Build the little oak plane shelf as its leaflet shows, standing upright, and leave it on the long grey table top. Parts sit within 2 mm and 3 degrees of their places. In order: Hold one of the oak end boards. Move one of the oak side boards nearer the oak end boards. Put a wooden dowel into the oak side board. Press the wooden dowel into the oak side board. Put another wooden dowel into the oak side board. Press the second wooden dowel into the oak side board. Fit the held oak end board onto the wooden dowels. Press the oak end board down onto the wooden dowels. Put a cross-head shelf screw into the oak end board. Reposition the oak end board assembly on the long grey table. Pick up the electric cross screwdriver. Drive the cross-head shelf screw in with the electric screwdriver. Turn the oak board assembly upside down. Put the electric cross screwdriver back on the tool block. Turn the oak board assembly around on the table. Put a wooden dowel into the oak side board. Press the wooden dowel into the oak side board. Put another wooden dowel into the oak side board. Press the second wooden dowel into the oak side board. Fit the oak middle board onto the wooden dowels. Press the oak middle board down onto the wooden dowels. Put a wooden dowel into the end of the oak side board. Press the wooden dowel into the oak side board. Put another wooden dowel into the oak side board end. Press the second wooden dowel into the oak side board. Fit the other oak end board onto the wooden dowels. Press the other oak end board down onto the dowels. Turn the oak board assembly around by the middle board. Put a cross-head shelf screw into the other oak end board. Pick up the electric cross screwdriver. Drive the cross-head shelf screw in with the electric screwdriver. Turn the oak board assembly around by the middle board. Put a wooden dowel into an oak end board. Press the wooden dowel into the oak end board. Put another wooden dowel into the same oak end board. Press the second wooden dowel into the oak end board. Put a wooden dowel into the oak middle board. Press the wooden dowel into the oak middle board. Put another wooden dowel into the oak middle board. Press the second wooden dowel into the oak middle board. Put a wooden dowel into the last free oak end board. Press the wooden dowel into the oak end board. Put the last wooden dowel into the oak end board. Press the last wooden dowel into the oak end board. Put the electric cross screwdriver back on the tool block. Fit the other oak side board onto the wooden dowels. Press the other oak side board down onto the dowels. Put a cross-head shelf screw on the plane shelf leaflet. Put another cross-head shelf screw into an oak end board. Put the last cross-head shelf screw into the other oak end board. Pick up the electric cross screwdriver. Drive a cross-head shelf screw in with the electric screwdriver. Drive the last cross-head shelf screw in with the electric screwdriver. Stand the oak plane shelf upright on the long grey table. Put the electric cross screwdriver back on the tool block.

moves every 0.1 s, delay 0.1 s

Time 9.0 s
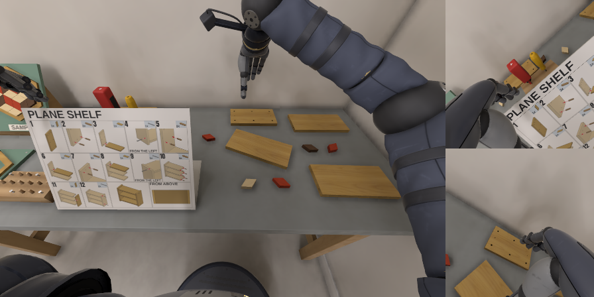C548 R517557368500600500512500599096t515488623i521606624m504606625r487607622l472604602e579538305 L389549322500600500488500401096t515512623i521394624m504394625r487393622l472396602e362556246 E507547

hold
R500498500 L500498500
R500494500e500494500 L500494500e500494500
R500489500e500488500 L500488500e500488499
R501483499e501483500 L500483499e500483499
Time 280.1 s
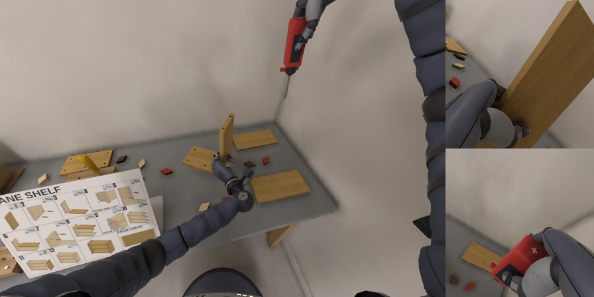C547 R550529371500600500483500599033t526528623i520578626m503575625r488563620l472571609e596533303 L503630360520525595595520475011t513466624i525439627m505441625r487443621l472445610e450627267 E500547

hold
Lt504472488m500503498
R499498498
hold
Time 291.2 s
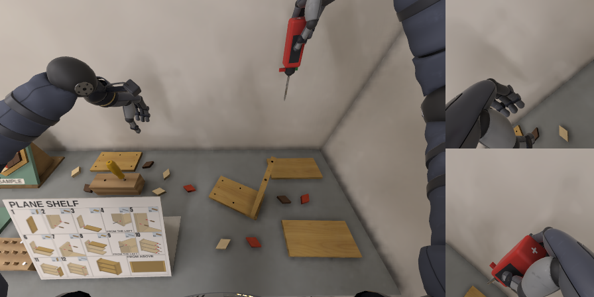C547 R549530370500600500483500599033t527528623i520578626m503575625r488563620l472571609e596533302 L432582353500600500491500400042t515482624i521425625m504425625r487425622l472423609e375563277 E500547

R504496493 L503497495 B500500508
B499500518
L498500499 B499500529
R495500502 B500500538
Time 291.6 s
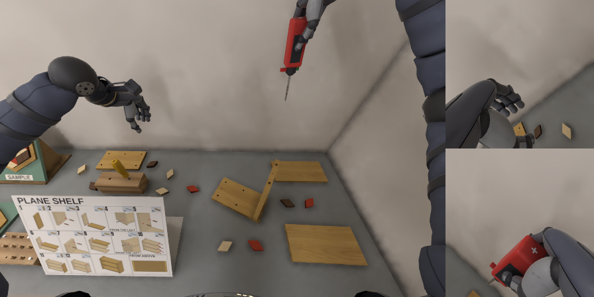C547 R550529370500600500483500599033t526528623i520578626m503575625r488563620l472571609e596533304 L433581354500600500491500400042t515482624i521425625m504425625r487425622l472423609e374564280 E500547

R495500502 L496501501 B500500546
B500500554
R500497498 B500500560
L500499497 B500500566
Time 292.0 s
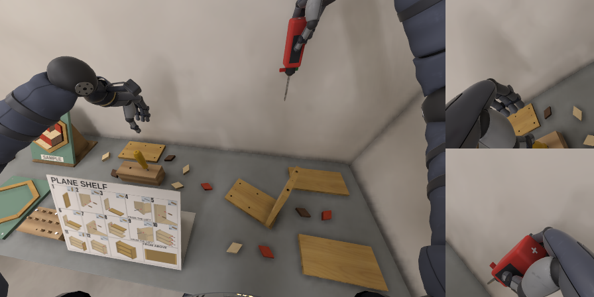C547 R550530370500600500483500599033t527528623i520578626m503575625r488563620l472571609e596533302 L432582354500600500491500400042t515482624i521425625m504425625r487425622l472423609e375563278 E500547

R498498499 B500500571
B500500575
L498500500 B500500578
B500500580
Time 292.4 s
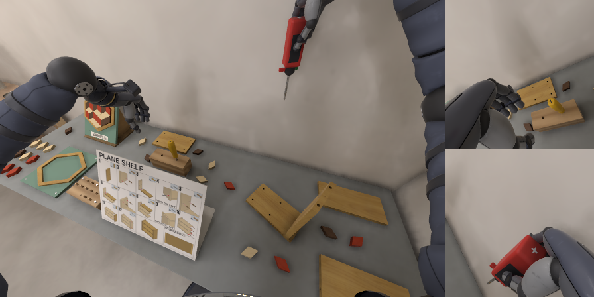C547 R549529371500600500483500599033t527528623i520578626m503575625r488563620l472571609e596533303 L432582354500600500491500400042t515482624i521425625m504425625r487425622l472423609e375564278 E500547

B500500580
B500500578
B500500576
B500500574
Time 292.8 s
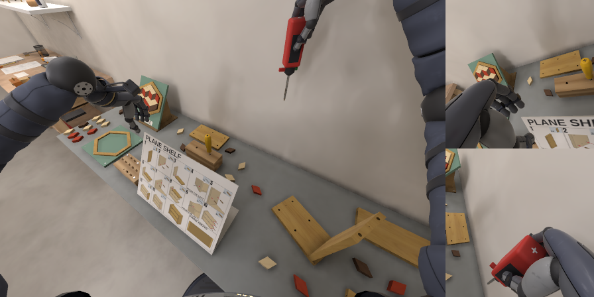C547 R549529371500600500483500599033t527528623i520578626m503575625r488563620l472571609e596533303 L432582354500600500491500400042t515482624i521425625m504425625r487425622l472423609e375563278 E500547

B500500570
B500500564
L501499499 B500500557
R502499498 B500500550
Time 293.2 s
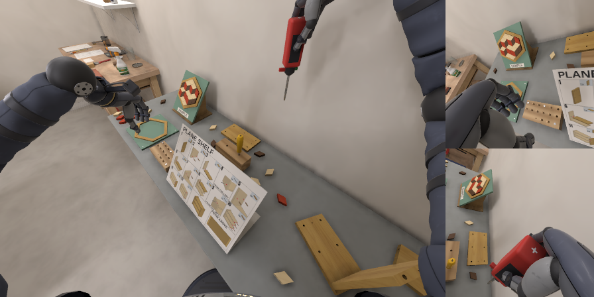C547 R549529371500600500483500599033t527528623i520578626m503575625r488563620l472571609e596533303 L432582354500600500491500400042t515482624i521425625m504425625r487425622l472423609e375563278 E500547

B500500542
R502499499 B500500534
L502500500 B500500525
R501498499 B500500515
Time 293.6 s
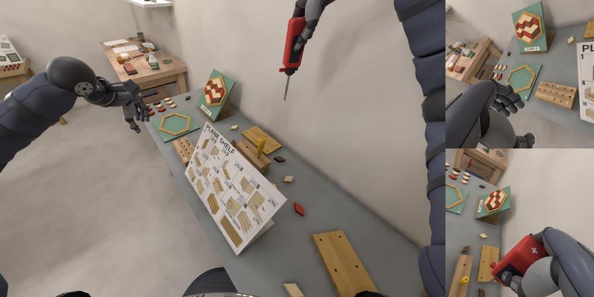C547 R550529370500600500483500599033t527528623i520578626m503575625r488563620l472571609e596533303 L432582354500600500491500400042t515482624i521425625m504425625r487425622l472423609e375564278 E500547

R502498499 B500500506
hold
R502499499 L502499499
hold
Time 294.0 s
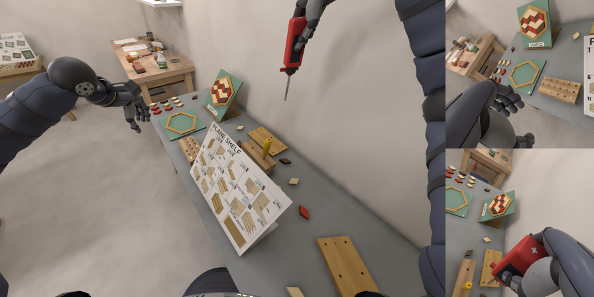C547 R550529370500600500483500599033t527528623i520578626m503575625r488563620l472571609e596533303 L433582354500600500491500400042t515482624i521425625m504425625r487425622l472423609e375564279 E500547

hold
hold
R497516504500496501500
R496534508500491502500
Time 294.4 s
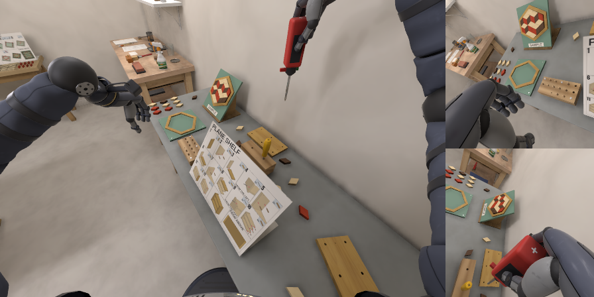C547 R550529370500600500483500599033t527528623i520578626m503575625r488563620l472571609e596533303 L433582354500600500491500400042t515482624i521425625m504425625r487425622l472423609e375564279 E500547

R496545512500488502500
R495549513500487502500
R493551513500487503500
R492550513500487503500
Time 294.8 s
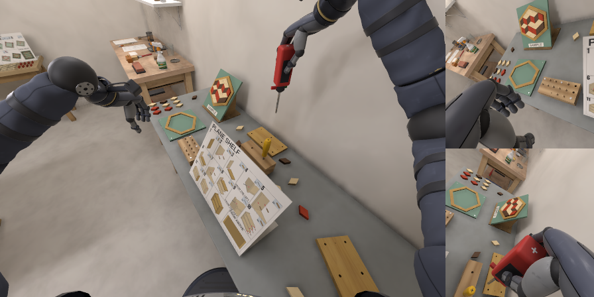C547 R547548375497600500467499594033t527528623i520578626m503575625r488563620l472571609e599546303 L433582354500600500491500400042t515482624i521425625m504425625r487425622l472423609e375564279 E500547

R493550512501487503500e503528498
R493551512501487503500e501526498
R494551513500487503500
R493551513500487503500
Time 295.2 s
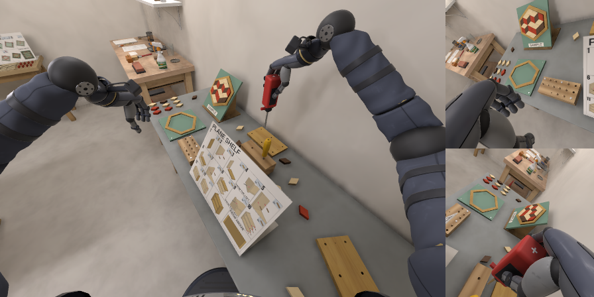C547 R544571381493600499449497586033t527528623i520578626m503575625r488563620l472571609e601559303 L433582354500600500491500400042t515482624i521425625m504425625r487425622l472423609e375564279 E500547

R493551513500487502500
R493549513501487502500
R495543509501491502500
R498535505500495501500
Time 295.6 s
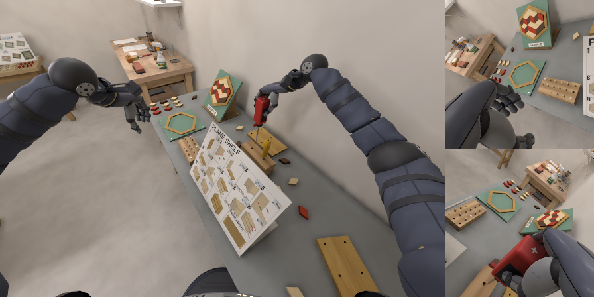C547 R541594387490599497432495574033t527528623i519578626m503575625r488563620l472571609e596571304 L433582354500600500491500400042t515482624i521425625m504425625r487425622l472423609e375564279 E500547

R499519501
R500505499
hold
hold
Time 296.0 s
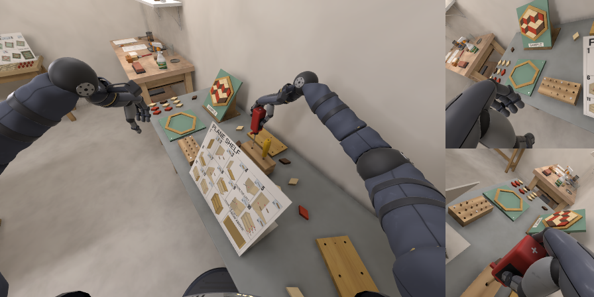C547 R540605388489599497429495570033t527528623i519578626m503575625r488563620l472571609e593575303 L433582354500600500491500400042t515482624i521425625m504425625r487425622l472423609e375564279 E500547

hold
hold
R500499501
hold
R500498500
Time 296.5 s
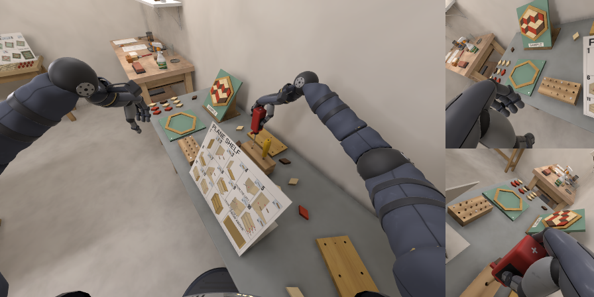C547 R541605389490599497429495571033t527528623i519578626m503575625r488563620l472571609e593575303 L433582354500600500491500400042t515482624i521425625m504425625r487425622l472423609e375564279 E500547

hold
hold
hold
R501504499
R502509498
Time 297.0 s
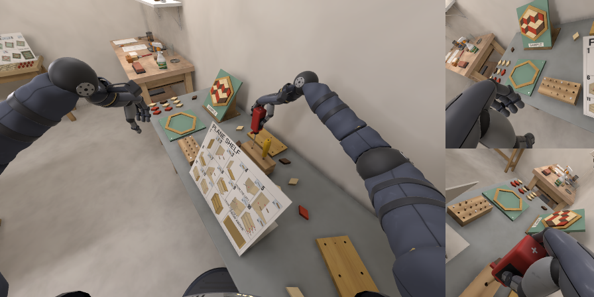C547 R541605389490599497429495570033t527528623i519578626m503575625r488563620l472571609e593575304 L433582354500600500491500400042t515482624i521425625m504425625r487425622l472423609e375564279 E500547

R502507498
R501501499501500501500
hold
hold
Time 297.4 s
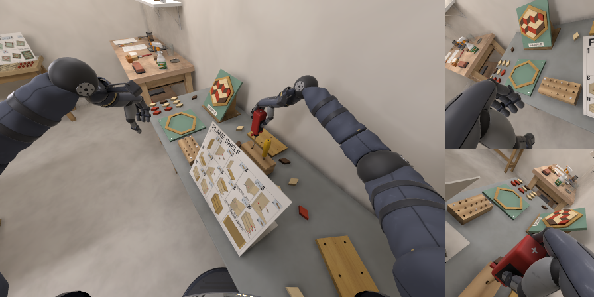C547 R541608389489599497429494571033t527528623i519578626m503575625r488563620l472571609e594577303 L433582354500600500491500400042t515482624i521425625m504425625r487425622l472423609e375564279 E500547

R499498499
R499499498
R499502499
R500505499
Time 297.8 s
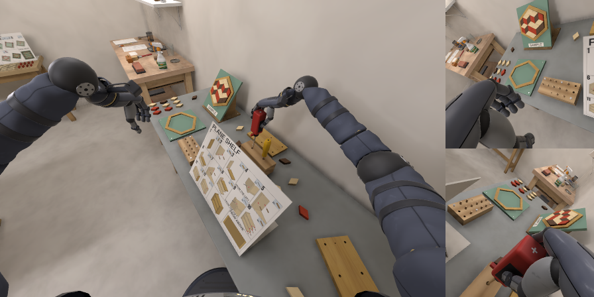C547 R541608388489599498429494570033t527528623i519578626m503575625r488563620l472571609e594577302 L433582354500600500491500400042t515482624i521425625m504425625r487425622l472423609e375564279 E500547

R500507499
R500507500
hold
hold
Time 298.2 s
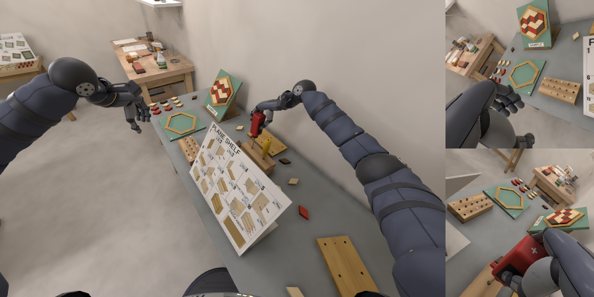C547 R541611388489599498429493570033t527529623i519578626m503575625r488563620l472571609e594578302 L433582354500600500491500400042t515482624i521425625m504425625r487425622l472423609e375564279 E500547

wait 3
R501499498
hold
hold
R500498499499499499500
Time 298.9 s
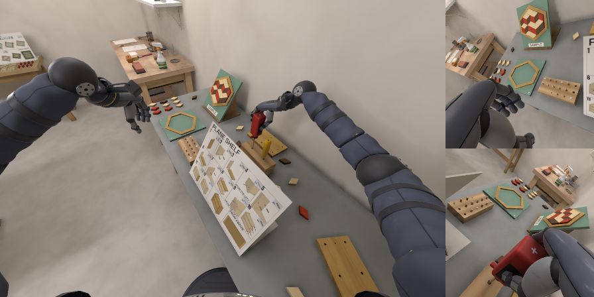C547 R541611388489599498429493570033t527529623i519578625m503575625r488563620l472571609e594579302 L433582354500600500491500400042t515482624i521425625m504425625r487425622l472423609e375564279 E500547

hold
hold
R500507498e502500499
R501515498
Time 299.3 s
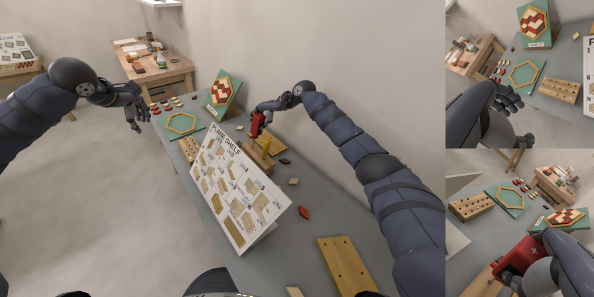C547 R541611388489599498429494570033t527529623i519578625m503575625r488563620l472571609e594579302 L433582354500600500491500400042t515482624i521425625m504425625r487425622l472423609e375564278 E500547

R501519499
R500519499
R500519499
R500517498
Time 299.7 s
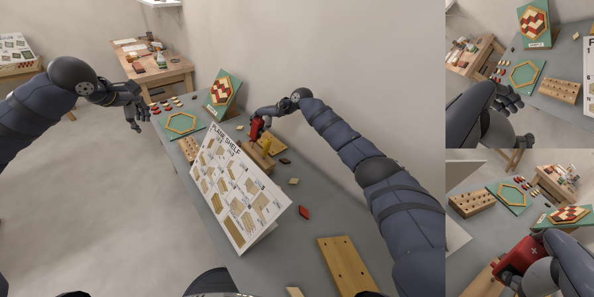C547 R541618388489599498429493570033t527529623i519578625m503575625r488563620l472571609e594581301 L433582354500600500491500400042t515482624i521425625m504425625r487425622l472423609e375564279 E500547

R501510498
hold
hold
R501503498t499537482i501471493m501490498
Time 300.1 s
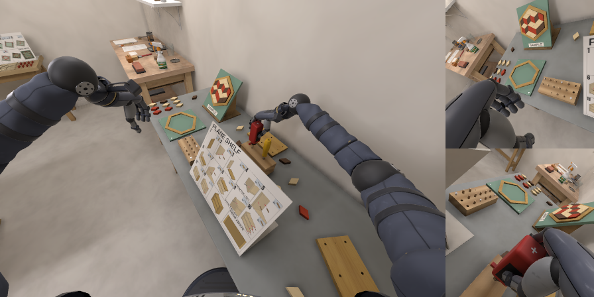C547 R541623388489599498429493570033t527529623i519578625m503575625r488563620l472571609e593583301 L433582354500600500491500400042t515482624i521425625m504425625r487425622l472423609e375564279 E500547

Rt499514496i500490499m500496499
Rt500499500i500501500m500501500r500501500l500501500
Rt500498500i499502500m500502500r500502500l500503500
Rt500497500i500503500m500503500r500504500l500504500
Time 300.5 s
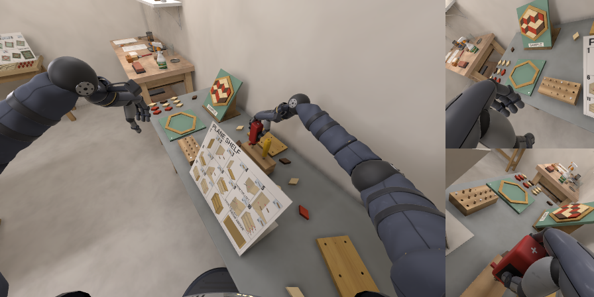C547 R541623388489599498429494570037t527527623i519581626m503577625r488564620l472571609e593583301 L433582354500600500491500400042t515482624i521425625m504425625r487425622l472423609e375564279 E500547

Rt500496500i500503500m500503500r500505500l500505500
Rt495483501i501511500m501511500r500516501l500513500
Rt492478501i501519499m501517499r500522502l501515500
Rt492482501i502518498m501512500r500519501l501511499
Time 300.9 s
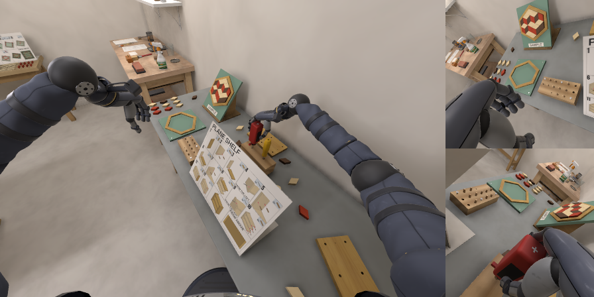C547 R541623388489599497429495570056t524516624i520590626m503586626r488576621l472583610e593583301 L433582354500600500491500400042t515482624i521425625m504425625r487425622l472423609e375564279 E500547

Rt494491500i501507499m500503500r500511500
Rt496497500i501495500m500497500l500504499
R500500500i500491501l500502499
Ri500491501l500502499
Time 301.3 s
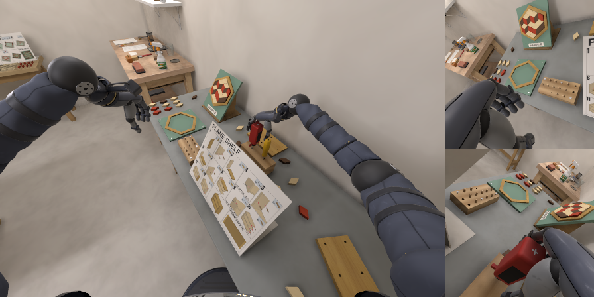C547 R541623388489599497429495570077t516503624i521598625m504592625r488591622l473592608e593583301 L433582354500600500491500400042t515482624i521425625m504425625r487425622l472423609e375564279 E500547

Rl500501500
Ri500497500l500499501
Rl500499500
Rl499500500
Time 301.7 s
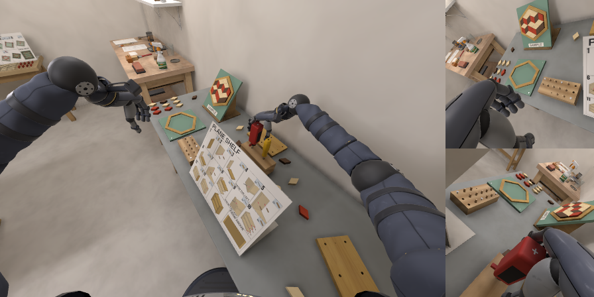C547 R541623388489599497429494570073t516503624i521591625m504591625r488591622l473592608e593583301 L433582354500600500491500400042t515482624i521425625m504425625r487425622l472423609e375564279 E500547

Rl500501500
R499500501
Rl500502499
hold
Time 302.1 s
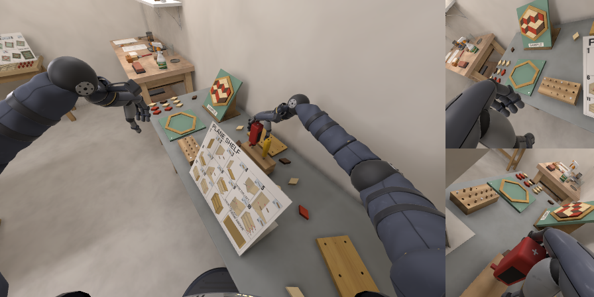C547 R541623388489599497429494570073t516503624i521591625m504591625r488591622l473592608e593583301 L433582354500600500491500400042t515482624i521425625m504425625r487425622l472423609e375564279 E500547

hold
R500483500
R500466500
R501455500
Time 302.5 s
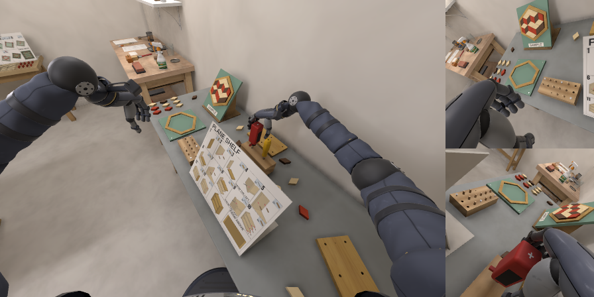C547 R541618388489599497429494570073t516502624i521591625m504591625r488591622l472593608e593582301 L433582354500600500491500400042t515482624i521425625m504425625r487425622l472423609e375564279 E500547

R501452498500502500500
R500458494500508499500e511481500
R500469490499514498500
R501475488499516498500
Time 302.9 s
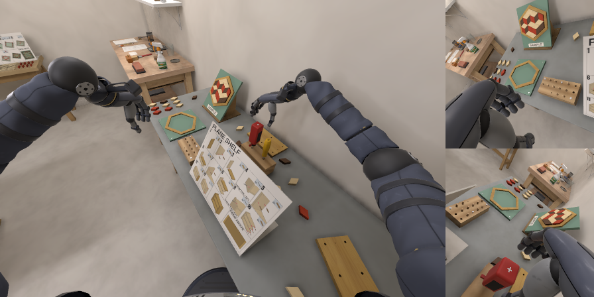C547 R541600387490600498435495576073t516502624i521591625m504591625r488591622l472593608e596574302 L433582354500600500491500400042t515482624i521425625m504425625r487425622l472423609e375564279 E500547

R501477487499517498500
R501477488500517497500
R500477488500517497500
R500478488499518497500
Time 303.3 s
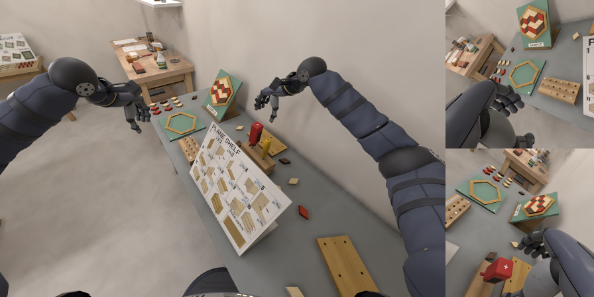C547 R542590382494600500457497590073t516502624i521591625m504591625r488591622l472593608e601570300 L433582354500600500491500400042t515482624i521425625m504425625r487425622l472423609e375564279 E500547

R501478488499518497500
R501478488500517498500
R501478488500517498500
R500481489499515498500
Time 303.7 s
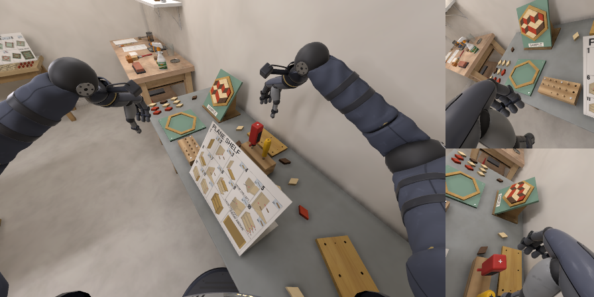C547 R542580376498600501482499598073t516502624i521591625m504591625r488591622l472593608e602565301 L433582354500600500491500400042t515482624i521425625m504425625r487425622l472423609e375564279 E500547

R499485491499512498500
R500491496
R500497499
hold
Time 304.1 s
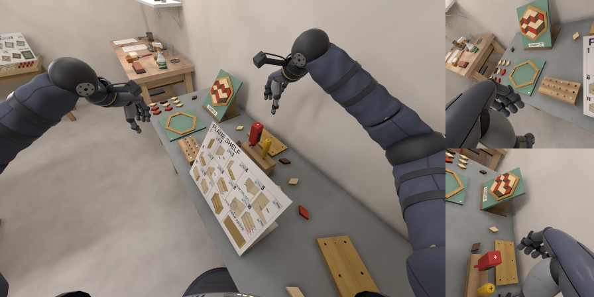C547 R542575373500600500497500600073t516502624i521591625m504591625r488591622l472593608e601561303 L433582354500600500491500400042t515482624i521425625m504425625r487425622l472423609e375564279 E500547

R500500500500500500500
R500500500
hold
B500500496
B500500487
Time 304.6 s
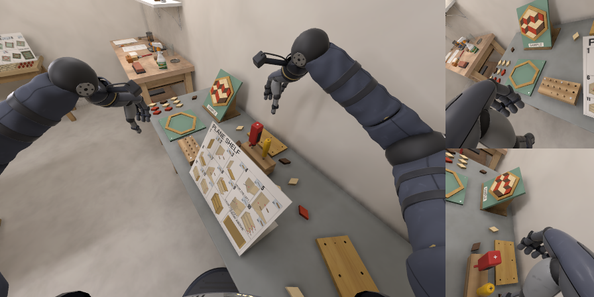C547 R542575373500600500497500600073t516502624i521591625m504591625r488591622l472593608e600561303 L433582354500600500491500400042t515482624i521425625m504425625r487425622l472423609e375564279 E500547

B500500476
L503500500 B500500467
R503500499 B500500458
B500500450
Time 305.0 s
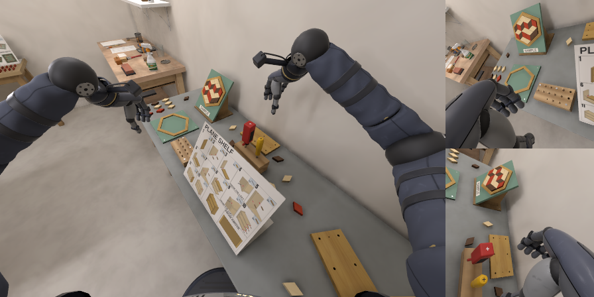C547 R542575373500600500497500600073t516502624i521591625m504591625r488591622l472593608e601561303 L433582354500600500491500400042t515482624i521425625m504425625r487425622l472423609e375564279 E500547

L501499500 B500500443
R501500500 B500500437
R501500500500501500500 B500500432
Re501496500 L501500500 B500500428
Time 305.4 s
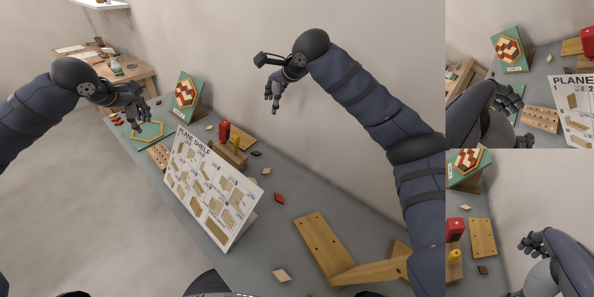C547 R543575373500600500497500600073t516502624i521591625m504591625r488591622l472593608e601561303 L433582354500600500491500400042t515482624i521425625m504425625r487425622l472423609e375564279 E500547

B500500424
R501499499 B500500421
B500500420
B500500420
